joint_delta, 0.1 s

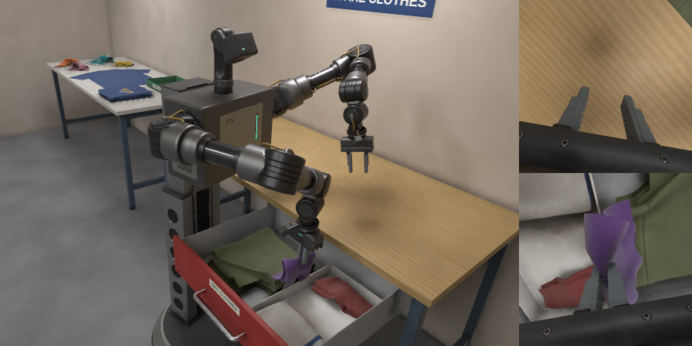R joints 93 -1 -119 103 -60 -1 116, 423 -24 156, -3 0 -100, -97 25 3, 8. L joints 130 50 -124 137 -69 4 99, 425 324 360, 20 0 -98, -94 -27 -20, 45. Torso joints 727. Base. Camera 917 -947 968, -54 72 -44, 79 61 4

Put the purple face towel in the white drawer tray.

R488511493456511528451497 L498500499500500499500500 B500500500
